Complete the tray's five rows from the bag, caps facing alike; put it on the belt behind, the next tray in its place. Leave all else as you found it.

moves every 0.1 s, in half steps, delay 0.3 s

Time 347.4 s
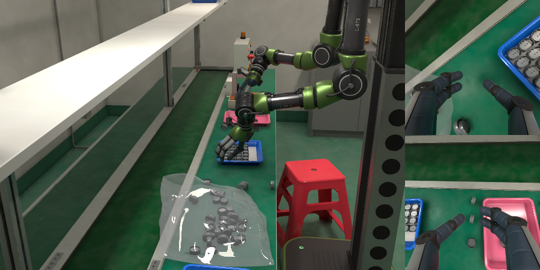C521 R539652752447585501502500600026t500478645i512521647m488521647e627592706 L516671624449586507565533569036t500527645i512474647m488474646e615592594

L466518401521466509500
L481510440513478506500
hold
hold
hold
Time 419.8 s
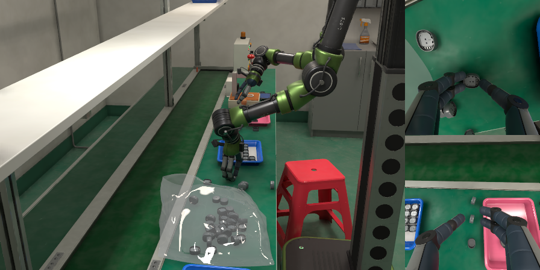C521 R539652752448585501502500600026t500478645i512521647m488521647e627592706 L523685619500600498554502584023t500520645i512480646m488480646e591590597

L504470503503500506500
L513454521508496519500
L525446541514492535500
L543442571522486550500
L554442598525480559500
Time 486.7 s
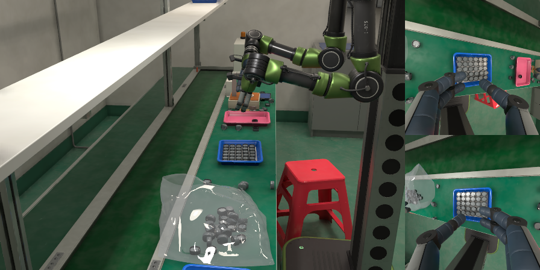C521 R537627701471589465497536593024t500479645i512520646m488520646e631596703 L532627646478589540517464592024t500521645i512480646m488480647e626595592

R502558498e500556500 L502558500e500556500
R502552500e498556500 L502552500e500556500
R502554500e498556500 L502552498e500556500
R502554500e498556500 L502554498e500556500
R502554500e498556500 L502554498e500556500
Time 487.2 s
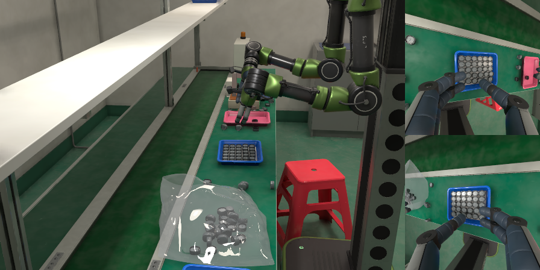C521 R537639701471589465497536593024t500479645i512520646m488520646e631607703 L532639646478589540517464592024t500521645i512480646m488480647e626606592

R502554500e498556500 L502556500e500556500
R502554500e498556500 L502554500e500556500
R502556500e498556500 L502554500e500556500
R502554500e498556500 L502554500e500556500
R502556500e498556500 L502556500e500556500
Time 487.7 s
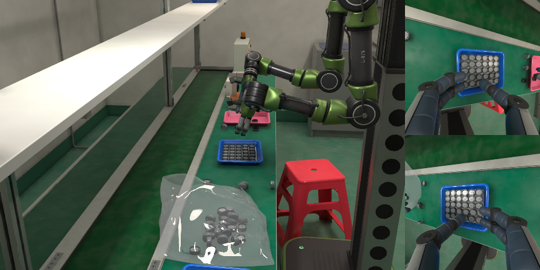C521 R537650701471589465497536593024t500479645i512520646m488520646e631618703 L532650645478589540517464592024t500521645i512480646m488480647e626617592

R502554500e498556500 L502554500e500556500
R502554500e498556500 L502554500e500556500
R502554500e498556500 L502554500e498556500
R502550500e498556500 L502550500e498556500
R502542500e498556500 L500544500e498556500
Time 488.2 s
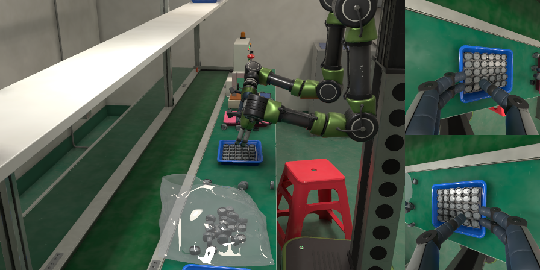C521 R537662701471589465497536593024t500479645i512520646m488520646e631629703 L532662645478589540517464592024t500521645i512480646m488480647e626628592

R502530500e498546500 L500530500e498546500
L502518500
hold
L502502500
R502502498
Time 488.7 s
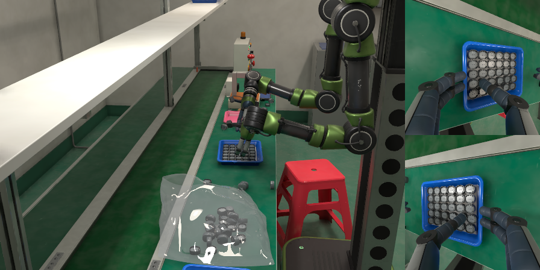C521 R537671701471589465497536593024t500479645i512520646m488520646e631640703 L532671646478589540517464592024t500521645i512480646m488480647e626639592

hold
hold
hold
R502512500 L502518498
R500526502 L502538498
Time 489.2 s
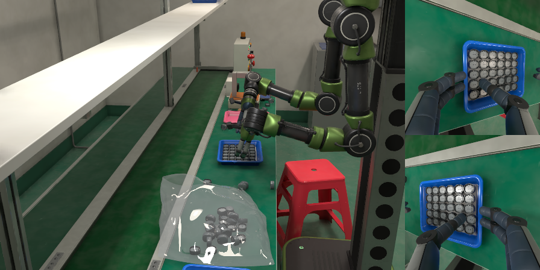C521 R537672701471589465497536593024t500479645i512520646m488520646e631642703 L532672646478589540517464592024t500521645i512480646m488480647e626641592

R500540502 L504554498
R500546502498500498500 L502556498
R502546500 L502548500
R502540500 L502534500500500502500
R502530500
R502520500 L502508500
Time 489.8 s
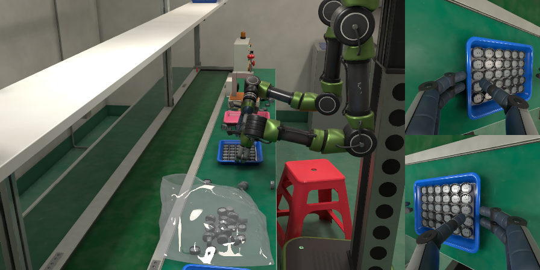C521 R537677701472589465497536593024t500479645i512520646m488520646e631642703 L532679645478589540517464592024t500521645i512480646m488480647e626641592

hold
hold
hold
Rt500503500i500497500m500497500 Lt500497500i500504500m500505499
Rt500504500i500496500m500496500 Lt500496500m500506499
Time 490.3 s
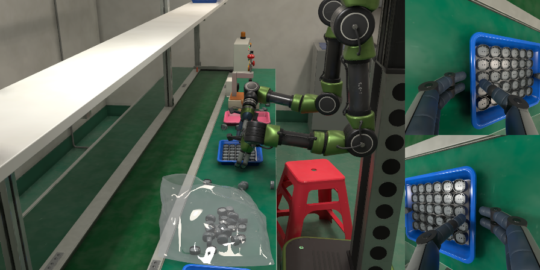C521 R537683701472589464497537593024t500479645i512520646m488520646e631642703 L532683645477589540518464591024t500521645i512480646m488480647e627641592

Rt500504500 Lt500496500i500504500
Rt500504500i500496500m500496500 Lt500496500i500504500m500505500
Rt500504500i500496500m500496500 Lt500496500i500504500m500504500
Rt500504500i500496500m500496500 Lt500496500i500504500m500504500
Rt500504500i500496500m500496500 Lt500496500i500505500m500504500
Rt500504500i500496500m500496500 Lt500501500i500505500m500504500
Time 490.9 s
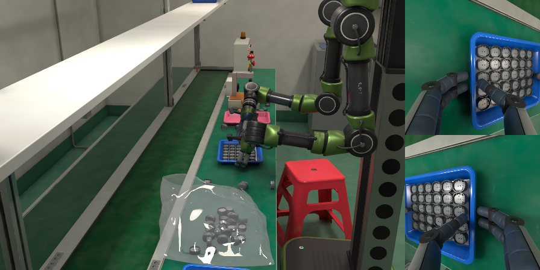C521 R537684701472589464497537593016t500483645i512516646m488516646e631642703 L532683645477589540518464591015t500517645i512484646m488485646e627641592

Rt500499500i500501500m500496500 Li500499500m500504500
Rt500499500i500501500m500496500 Li500499500m500504500
Rm500496500 Lm500504500
Rm500496500 Lt500498499i500503499m500501499
Rm500495500 Lt500492497i500508497m500505497
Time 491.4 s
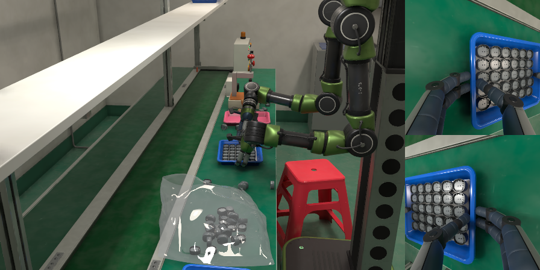C521 R537684701472589464497537593008t500487646i512514647m488511646e631642703 L532683645477589540518464592009t500515645i512488647m488491646e627641592

Rt500504499i500496499m500498499 Lt500489495i500510496m500507496
Rt500509496i500492497m500494497 Lt500491497i500508497m500506497
Lt500491497i500509497m500507498
Rt500508496 Lt500491496m500507497
Rt500509496i500492497m500494497 Lt500490496i500510496
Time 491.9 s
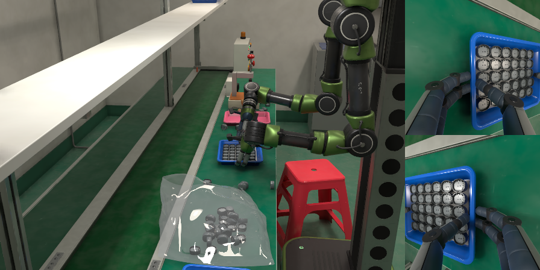C521 R537684701472589464497537593006t500487645i512514647m488507647e631642703 L532684645477589540518464591005t500513644i512489646m488493646e627641592

Lt500489496m500507497
Rt500509496i500491497m500494497 Lt500489495i500511495m500508496
Rt500510496m500494497 Lt500487494i500512495m500509496
hold
Rt500512495i500490496m500493497
Rt500513494i500488495m500492496 Lt500487494
Rm500491496
R500492500 L502492498
R498482500 L500482498
R488470501 L488470499
R474462505 L470462504500502500500
R449464510 L444464507
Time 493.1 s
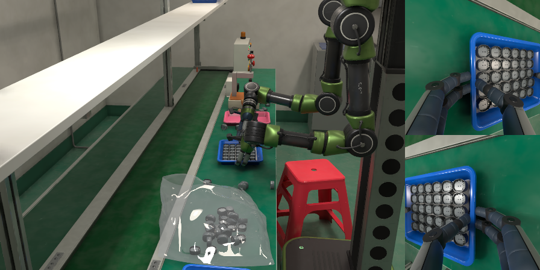C521 R537683701472589464497537593002t500489644i512512646m488505645e631642703 L532683645477589540518464591004t500513644i512489646m488494645e627641592

R419472514502502500500 L415472512500504500500
R393482517500504500500 L387482516500504500500
R375490519 L365490520498504500500
R363496521500504502500 L356496522498506500500
R360500523502504502500m500493497 L352498522
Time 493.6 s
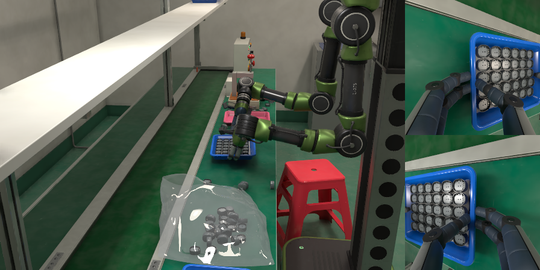C521 R528678703472589465498536593002t500489644i512512646m488505645e625642706 L523677647478589540519464591004t500513644i512489646m488494645e619642593

R358500523502506502500 L350500522500506500500
R360500521 L350498522
R360500521500506500500 L350498522500504502500
R360500521500506500500 L350498522500504502500
R363502521 L356502522500504502500
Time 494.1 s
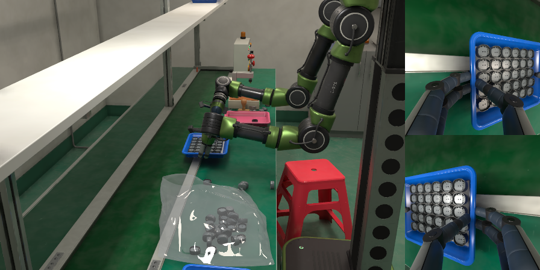C521 R501678707471589465501536593002t500489644i512512646m488505645e602637714 L494677652480589540522464591004t500512644i512489646m488494645e590639598

R375506519502504502500 L367506518500504502500
R399514516502504502500 L393514515500504502500i500513494
R427522511 L423522511
R457526507t500512495i500487494 L454526506
R480528504 L478528503
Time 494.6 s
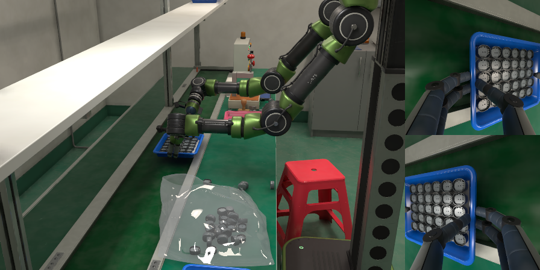C521 R474679712470589466504537593002t500490644i512512646m488505645e575622721 L465679657481589541524464590004t500512644i512489646m488494645e559625603

R494524501 L494524501
R502516500 L500518500
R504508500t500506498i500493498m500496499 Lt500493498i500507498m500504499
Rt500499500i500499500m500499500 L504504498t500501500i500501500m500501500
R504498500t500498500i500501500m500501500 Lt500502500i500499500m500499500
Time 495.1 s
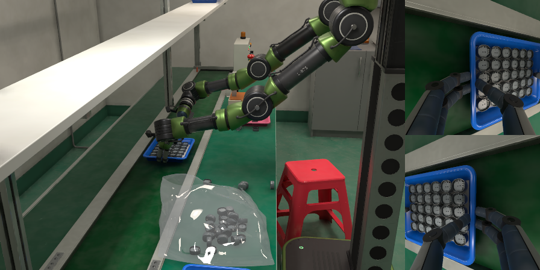C521 R465685713470589467505536593002t500489644i512512646m488505645e561608725 L456684658481589541525464590004t500512644i512489646m488494645e544612606

Rt500497500i500503500m500503500 Lt500503500i500497500m500498500
Rt500497500i500504500m500504500 Lt500503499i500496499m500496499
Rt500493500i500507500m500512500 Lt500506500i500493500m500489500
Rt500493500i500505500m500511500 Lt500506501m500488500
Rt500495501m500510501 L504496500t500503502m500491501
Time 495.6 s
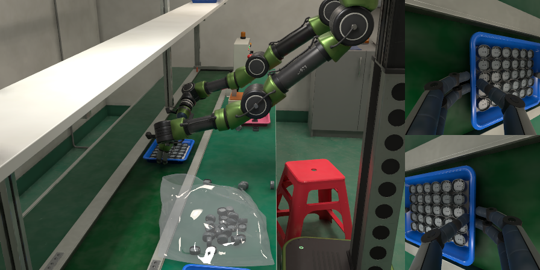C521 R465686713469589467505536593007t500486644i512514646m488507646e559605725 L456686658481589541525464590009t500515644i512487646m488492646e543611606

Lt500501501
hold
Rm500503501 Lm500499500
Rm500504501 Lt500501500
hold
Rm500505501
hold
Rm500505501
Rm500505501
Rm500506501
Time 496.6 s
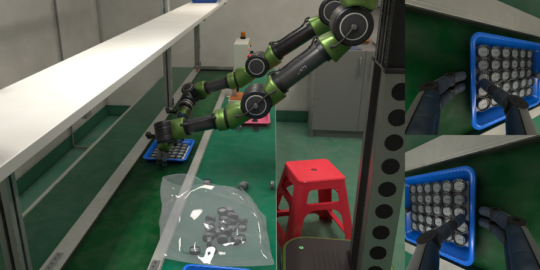C521 R465686713469589467505536593023t500479645i512520646m488518646e558605725 L456686658481589541525464590024t500521646i512481646m488480646e543611606

hold
Rm500506502
L504496500
L506496499
Rm500506502
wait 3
R504482500t500499500i500501500m500508502 L504480500t500501500i500498500m500499500
R506466499 L504462498
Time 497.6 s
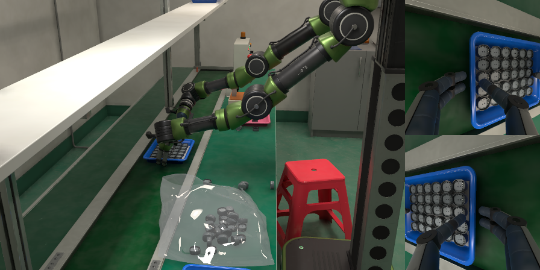C521 R465686713469589467505536593023t500479645i512520646m488519646e558605725 L457685658481589541525464590024t500521646i512481646m488480646e543611606

R513444505502502502500m500507502 L507440489498498500500i500499500
R524426511504506502500t500499500m500499500 L513424474494494501500
R542414527508512501500m500495499 L524412449490488503500
R559404541512518501500 L533402427488484503500
R577396555518522500500m500496499 L541394406485478506500
R589390566520526502500 L545388394483476506500
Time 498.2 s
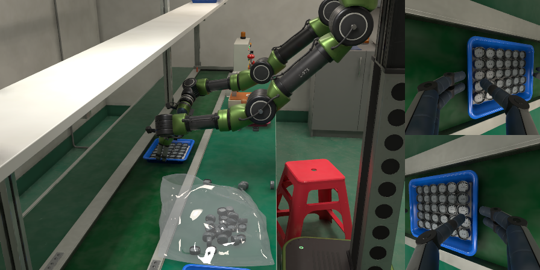C521 R466679714469590468506535593028t500478645i512521646m488527648e565613724 L457678657480589540524465590026t500522646i512479646m488479646e548616605

R595388571522528501500 L549386387481474506500
R600388574521530504500 L548384385481472508500
R604398578521530504500 L550386383481472508500
R609412585521530506500 L550390379483472510500
R616430591523530507500 L553406373483472510500
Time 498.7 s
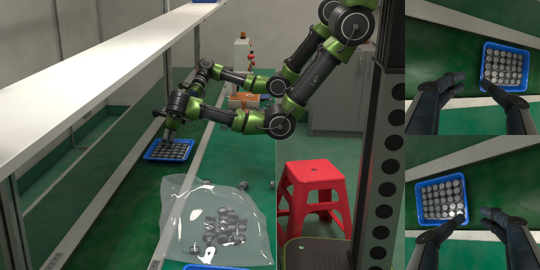C521 R480659725465592484519524595026t500478645i512521646m488521647e584628721 L464657639472592528513475596026t500522646i512479646m488479646e562628599

R622446596523528507500 L556424364483472512500
R629458599521528508500 L559444356483472512500
R631464601521528509500 L560458348484472514500
R631468601522530511500 L562468345484472514500
R629470601522530511500 L564474343484472514500
